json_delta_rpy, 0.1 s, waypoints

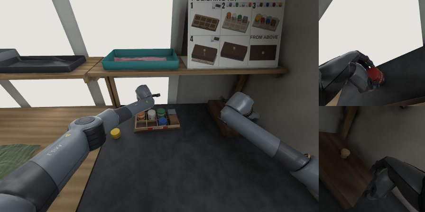R 595 -406 103, 5 -11 -99, 36 -93 12, 62, tips 16 7 124, 27 86 125, 6 86 124, -13 40 67. L 817 148 38, 10 4 -99, -93 -34 -11, 42, tips 17 -16 123, 26 -75 125, 6 -75 125, -13 -40 62. Base. Head 3 38. Camera 136 4 565, 79 4 -62, 5 -100 0

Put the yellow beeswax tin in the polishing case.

{"right": {"position": {"x": 0.5, "y": 0.8, "z": 0.4}, "rotation": {"roll": 0.1, "pitch": -0.1, "yaw": 0.2}, "thumb": {"thumb_x": 0.1, "thumb_y": -0.7, "thumb_z": 0.0}, "index": {"index_x": 0.4, "index_y": 0.2, "index_z": 0.0}, "middle": {"middle_x": 0.0, "middle_y": 0.2, "middle_z": 0.0}, "ring": {"ring_x": -0.2, "ring_y": 0.0, "ring_z": -1.4}}, "left": {"position": {"x": -0.1, "y": -0.3, "z": 0.7}, "rotation": {"roll": 0.6, "pitch": 0.0, "yaw": 0.6}, "grip": 0.29, "thumb": {"thumb_x": 0.8, "thumb_y": -12.0, "thumb_z": -1.6}, "index": {"index_x": -1.0, "index_y": 7.6, "index_z": -1.1}, "middle": {"middle_x": 0.0, "middle_y": 6.5, "middle_z": -1.3}, "ring": {"ring_x": 0.0, "ring_y": 0.0, "ring_z": -3.0}}}
